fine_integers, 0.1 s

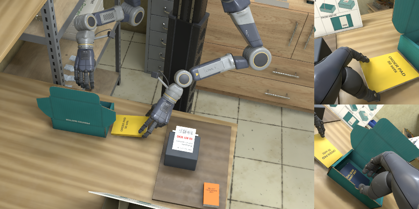R 450 -172 992, 14 13 -98, 87 46 18, 25, tips 15 27 124, 21 67 125, 4 67 125, -12 67 121, -28 69 109. L 452 77 889, 19 -47 -87, -96 -27 -7, 88, tips 15 5 124, 24 -90 128, 5 -107 125, -10 -43 56, -22 -42 51. Base. Camera 1413 524 2174, -62 -26 -74, -45 89 6
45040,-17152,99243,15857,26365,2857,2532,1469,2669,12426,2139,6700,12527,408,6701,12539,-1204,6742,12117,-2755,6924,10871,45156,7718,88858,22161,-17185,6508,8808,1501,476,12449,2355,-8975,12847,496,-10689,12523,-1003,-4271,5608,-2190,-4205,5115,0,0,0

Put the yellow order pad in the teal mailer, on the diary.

45085,-17193,99211,15860,26370,2855,2571,1489,2699,12342,2123,6686,12570,418,6741,12541,-1200,6695,12120,-2755,6855,10867,45979,6048,89580,23282,-17722,4592,8309,1546,145,12516,2359,-9077,12857,509,-10354,12585,-1051,-4218,5658,-2152,-4211,5129,6,-6,0
